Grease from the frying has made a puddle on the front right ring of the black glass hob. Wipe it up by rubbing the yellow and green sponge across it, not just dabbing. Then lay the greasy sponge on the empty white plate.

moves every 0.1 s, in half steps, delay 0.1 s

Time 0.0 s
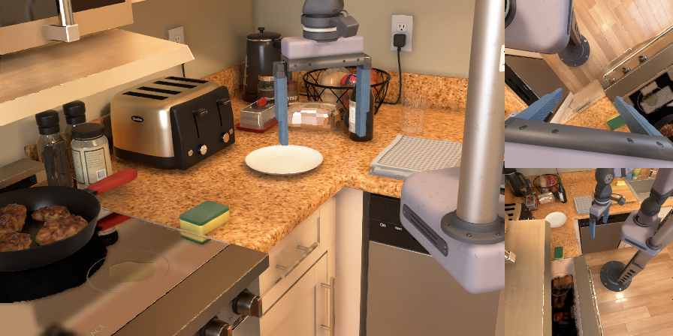C522 R526593511500600499402500479128e595501483

hold
R487510509503494503500
R468524524508484506500
R451536538511480506500
R438544548512478507500
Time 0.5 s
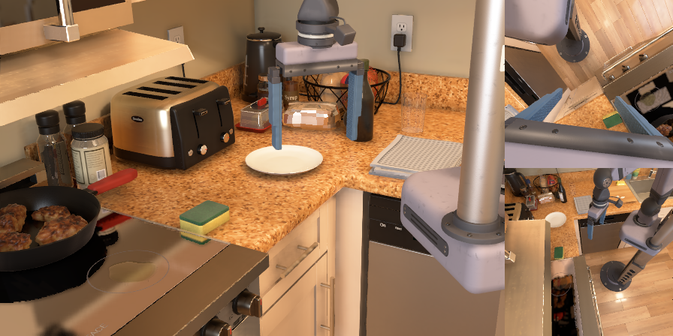C522 R520598516497600504405498469128e590502485

R433550552514478509500
R433552552514478509500
R432550550514476509500
R430550552514476509500
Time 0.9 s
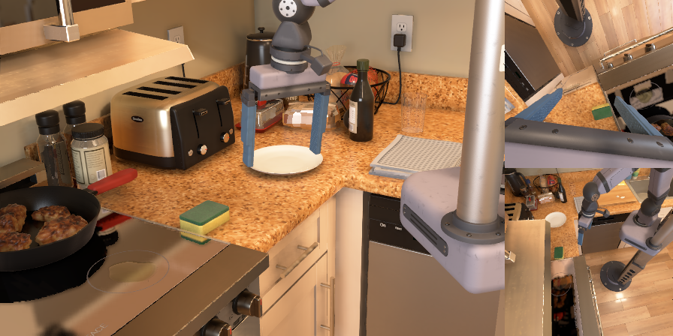C522 R507608525491599511411497455128e580505489

R430550552514478509500
R432550553514478509500
R430548552512478510500
R430548552512478510500
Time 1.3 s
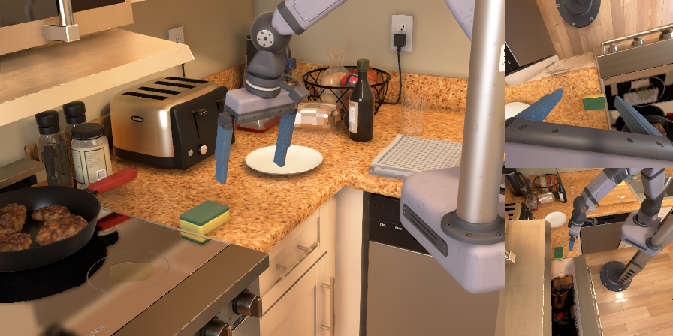C522 R492619536483597518420497440128e567511496

R430550552515478510500
R430550552515476510500
R438542545514476509500
R449534537514478509500
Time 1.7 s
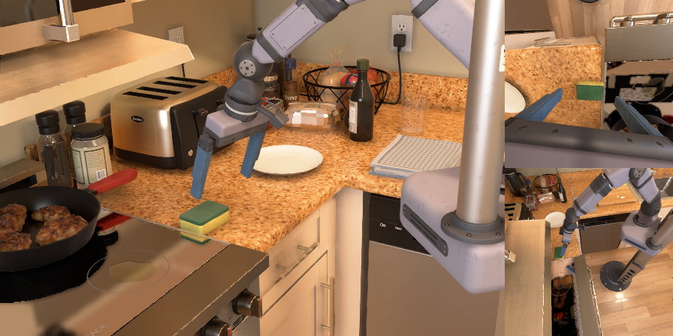C522 R477630547473593523432498427128e556520502

R467520523510484507500
R485506511
hold
R500500500501500501500
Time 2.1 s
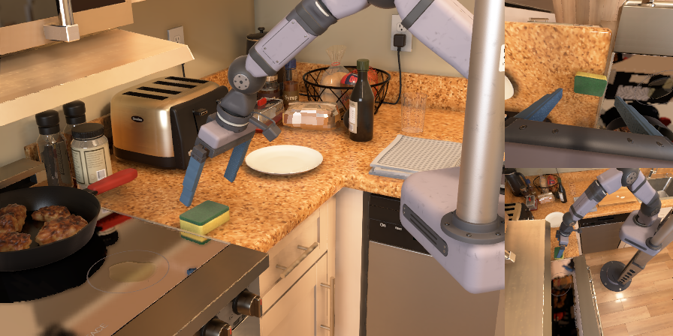C522 R472634551467591525439500421128e552525505

hold
hold
R496516504
R490542510500500500497
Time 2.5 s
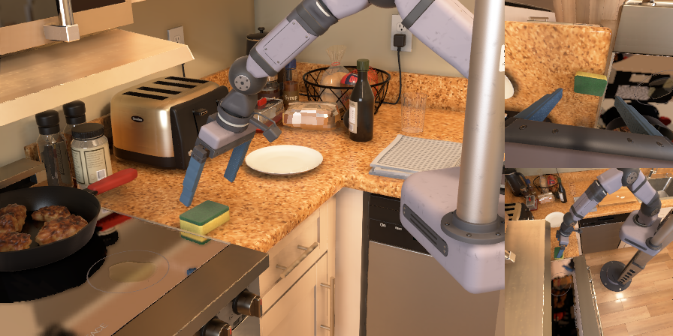C522 R471635551467591526439500421128e551526506

R488558511
R491558508
R494548505
R497536503
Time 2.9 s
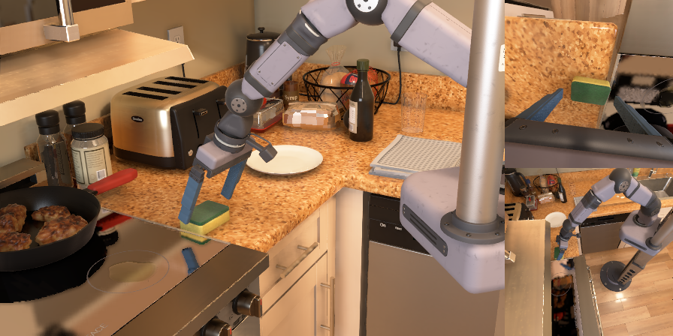C522 R469646553467591526439500421125e547532508

R500522500
hold
R500500500
R500500500500500500460
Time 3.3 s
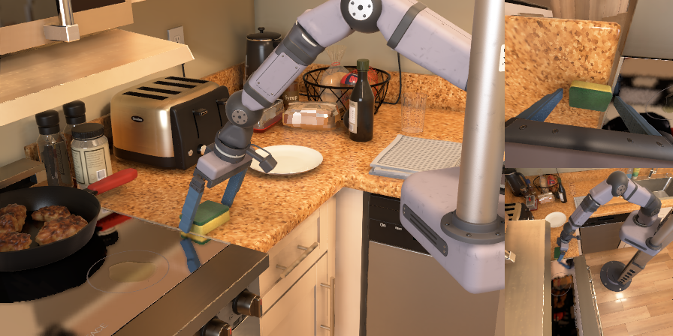C522 R469650553467591526439500421125e545535509

R500500500500500500460
R500500500500500500468
hold
hold
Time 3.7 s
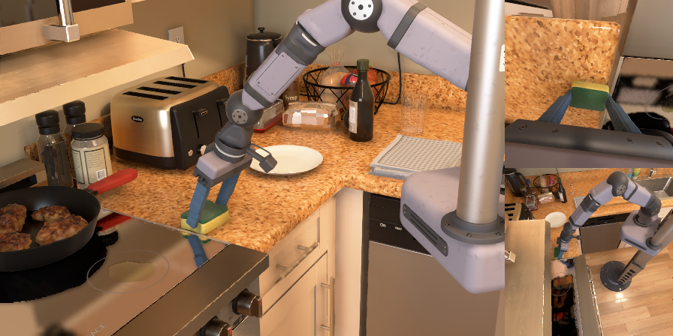C522 R469650553467591526439500421079e545535509

hold
hold
R499498499
R493484493500496500500
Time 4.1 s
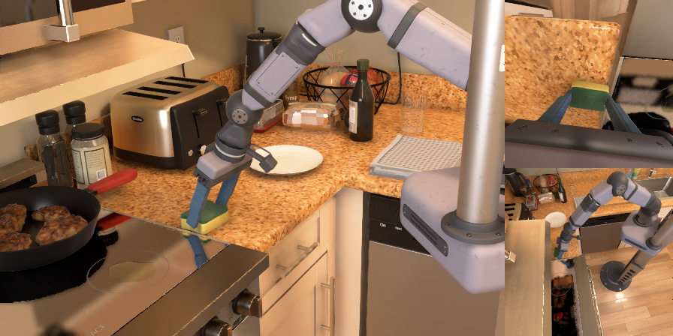C522 R469650553467591526439500421079e545535509

R485468484500492500500
R469462464500490500500
R454464445500488500500
R444480435500488500500
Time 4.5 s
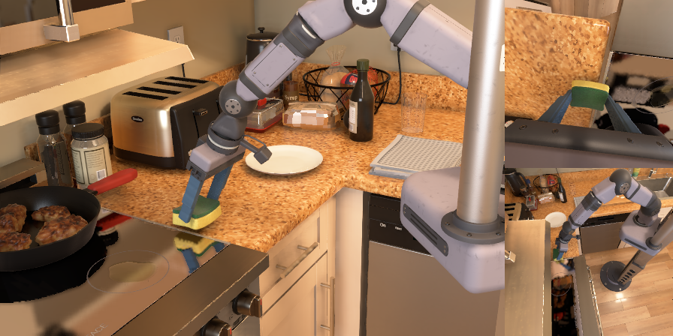C522 R464644548465591524444500417079e546533507

R443500430500488500500
R441514429500488500500
R441518432499486501500
R450522440499486501500
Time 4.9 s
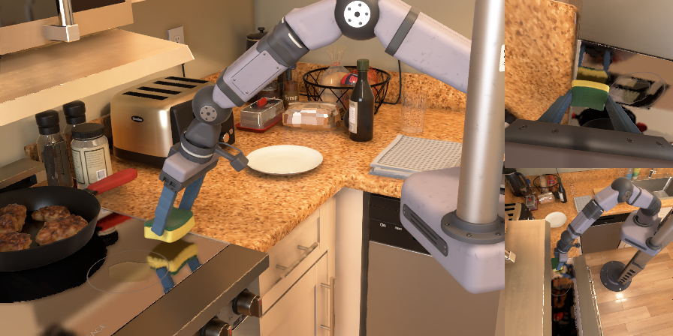C522 R452644532463591521452500412079e541536500

R461526452500488500500
R471526467500490500500
R479520478499490501500
R491512487
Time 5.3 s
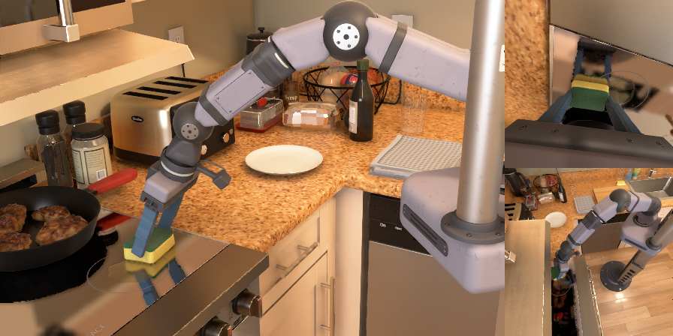C522 R444649523462591517460500408079e536544496

R497508494
hold
hold
R518504478
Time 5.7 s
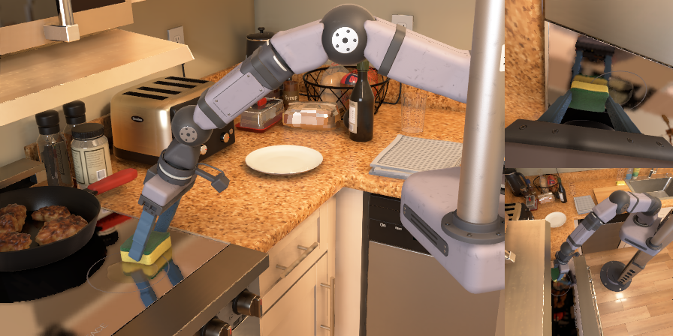C522 R443650522461591516461500408079e535545496

R530502453
R524502429
R504504417
R479504413
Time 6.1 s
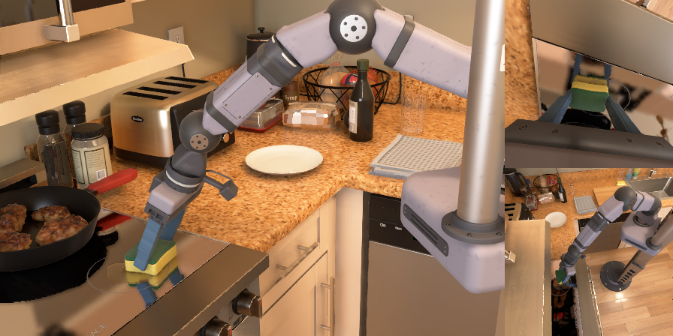C522 R447649510460590516462500408079e537540491

R460504417
R447504435
R439502456
R438502487
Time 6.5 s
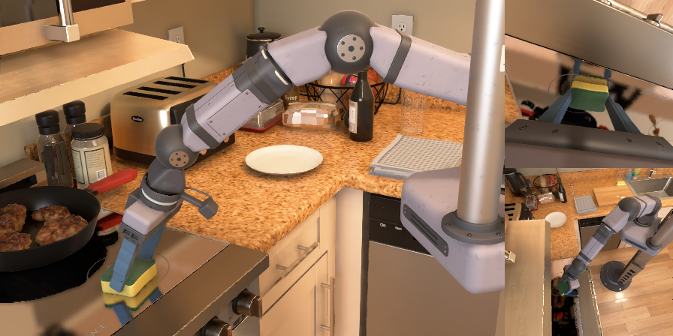C522 R438649495461591516461500408079e533545483

R443502515
R459504547
R478504570
R501502586
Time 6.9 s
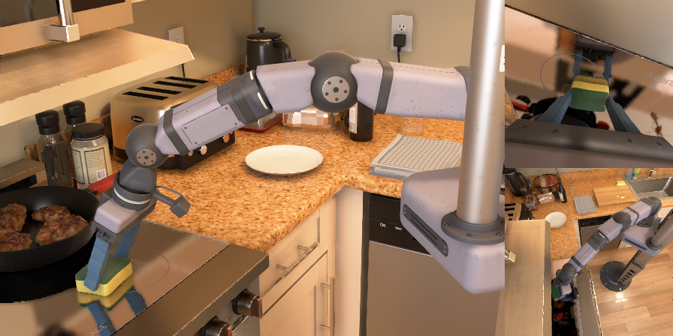C522 R428650499461591516462500408079e528560484

R521502593
R541502585
R554504570
R562504543
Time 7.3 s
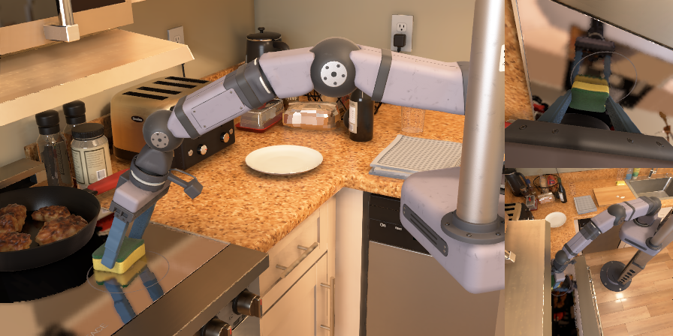C522 R435650519460591516462499408079e531553495

R565502516501500499500
R551502488
R531504460
R511504435
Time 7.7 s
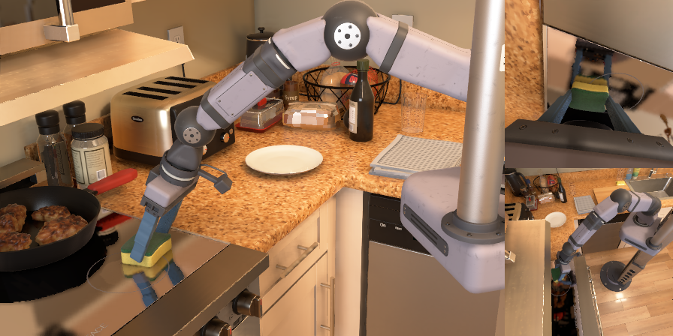C522 R445649518460590516462500408079e536542494

R493504419
R473502413
R459502415
R448502430
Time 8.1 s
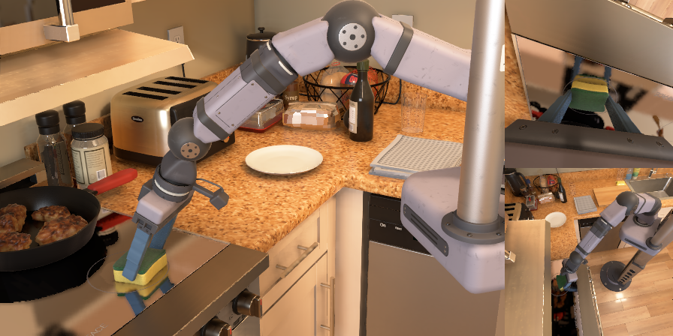C522 R442649502461591517462500408079e535542487

R444502449
R447502478
R454502507
R470502539
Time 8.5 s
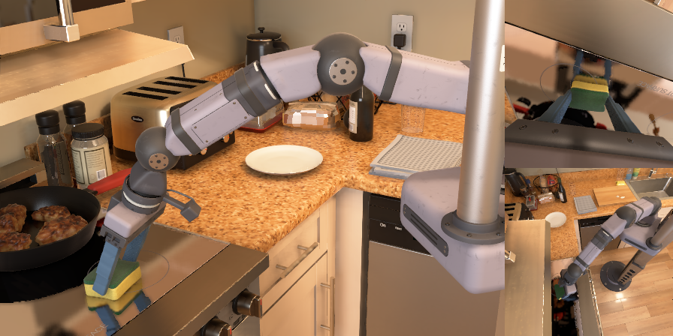C522 R432649494461591516462500408079e530553482

R488504563
R507504581
R523502588
R538502585
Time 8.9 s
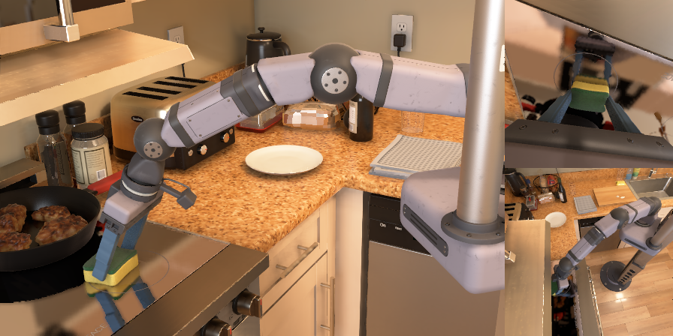C522 R431650508461591516462500408079e529558488

R550502574
R559502566
R560502561
R553492563
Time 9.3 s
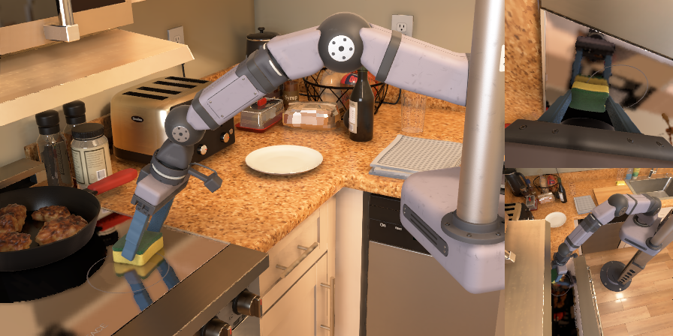C522 R441649524460590516462500408079e534548496

R543480564
R533476559
R527480546
R518488525
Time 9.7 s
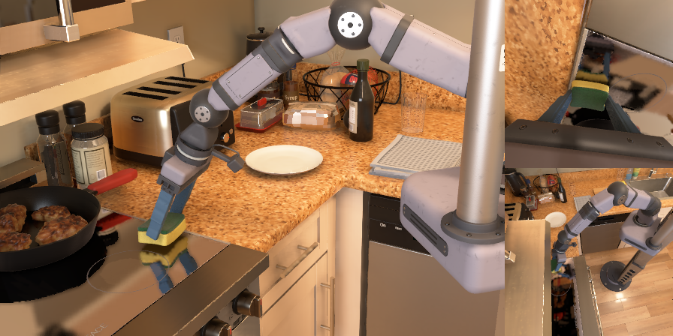C522 R450646537461591516462500408079e539541503

hold
hold
hold
hold
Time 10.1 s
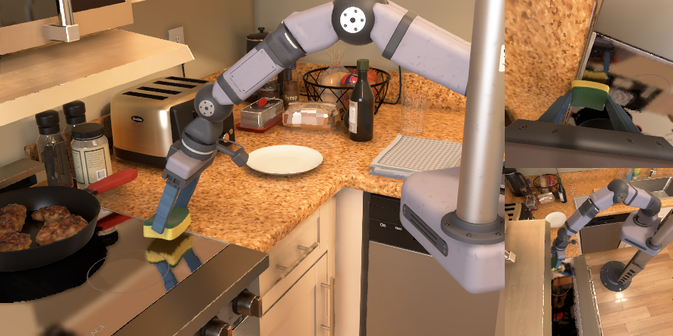C522 R452645539461591516462500408079e541539504

R516498523500504500500
R532496549500508500500
R546492569500510500500
R555492582500510500500
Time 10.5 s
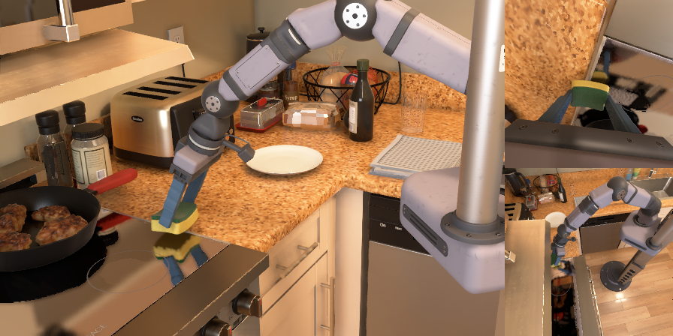C522 R458644548462591518457500410079e544537508

R558490585500510500500
R558490585500510500500
R558490585500510500500
R559488587501510499500
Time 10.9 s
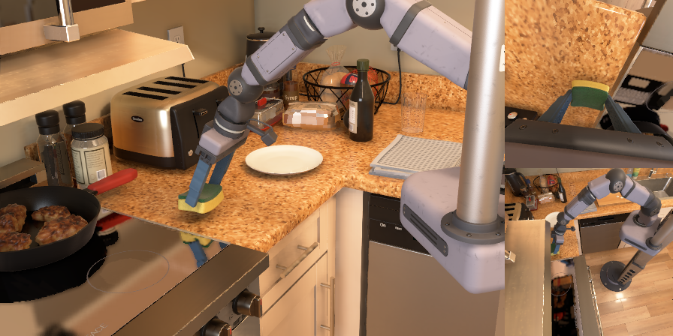C522 R469642565463590520451499413079e548535514

R559488587501510499500
R558488585500510500500
R560488584500510500500
R558488585501510499500
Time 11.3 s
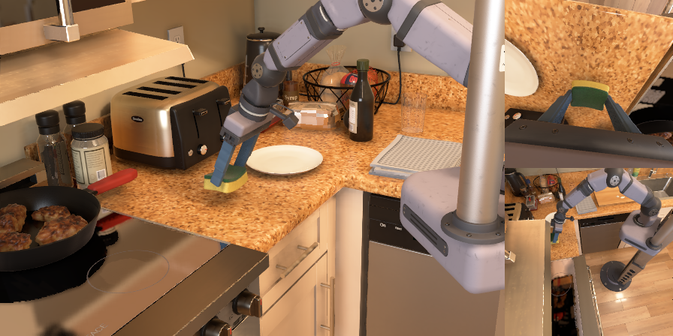C522 R482639584464591523445500416079e555535522

R558490585501510499500
R558492585500510500500
R559494587500510500500
R559496587501510499500
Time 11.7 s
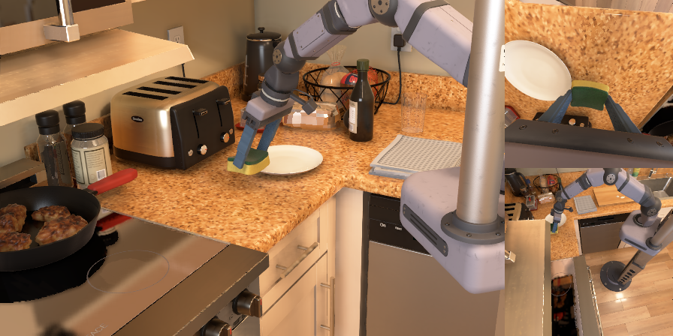C522 R494637603466591525439500421079e561537530

R558498585501510499500
R558502585500510500500
R558512585500510500500
R554522578500510500500
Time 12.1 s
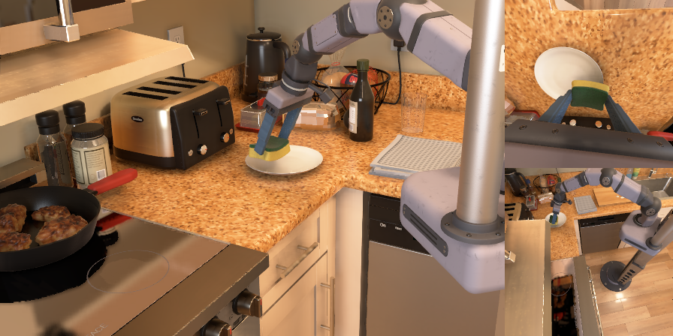C522 R507637622469591528433500425079e566545539

R539538559503510500500
R523548536503508500500
R509542519
R504530510500502500500
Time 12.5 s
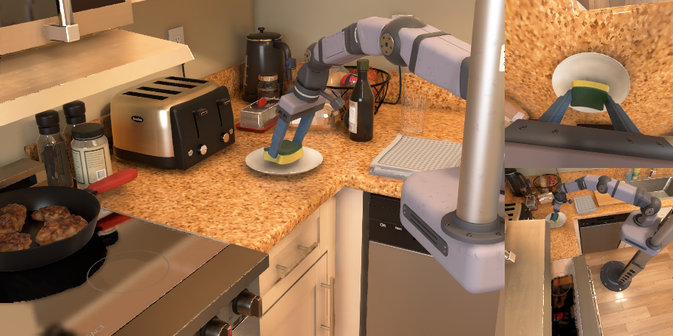C522 R515646633470591530429500430079e569558546

R501518504
hold
hold
hold
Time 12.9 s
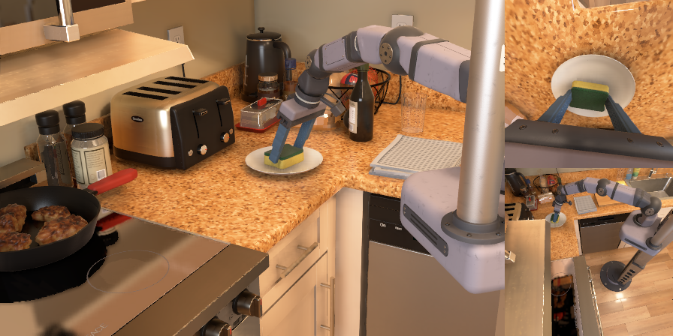C522 R515649634470591530429500430079e569563547

R500502500500500500539
hold
R500500500
hold
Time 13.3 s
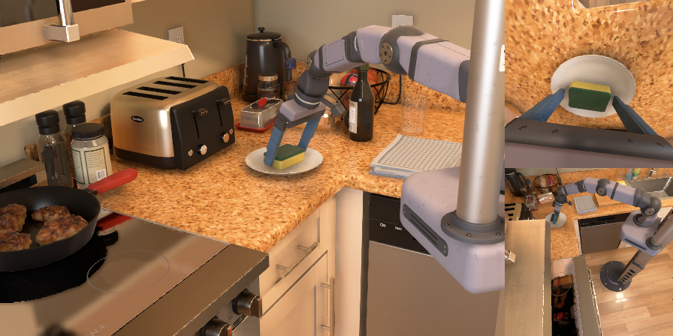C522 R515649634470591530429500430118e569563546

R501484499500500500503
R506462495
R513436488500500500504
R521414478
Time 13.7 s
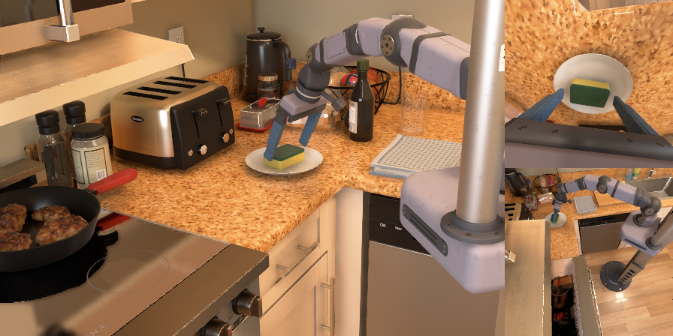C522 R516643633470591530429500430125e569559546

R526410473500500500503
R528422471
R521446478
R507476490
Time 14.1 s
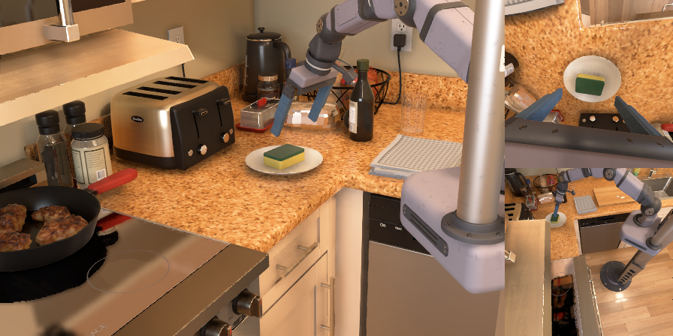C522 R521625627470590531428500430128e574540540

hold
hold
hold
hold
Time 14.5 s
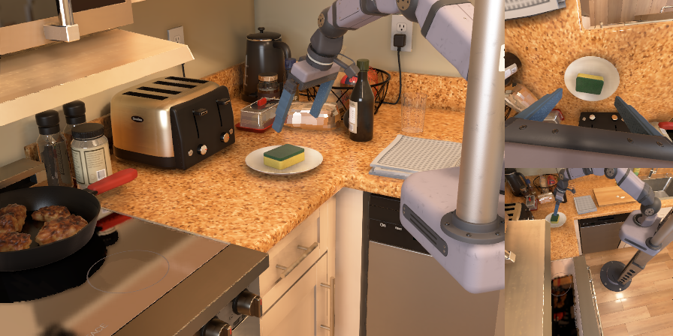C522 R522624627470591530429500430128e574538539

R501500499
hold
R500500500
hold
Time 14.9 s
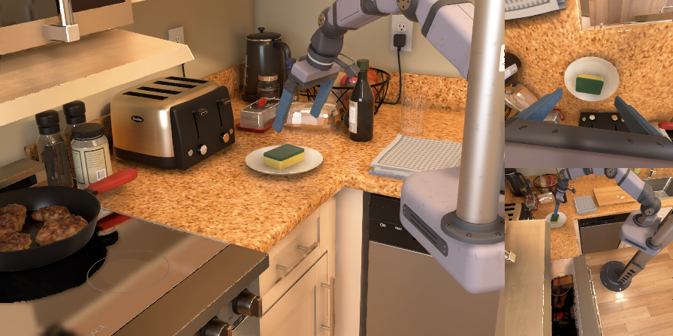C522 R522624627470591530429500430128e574537539

hold
hold
hold
hold
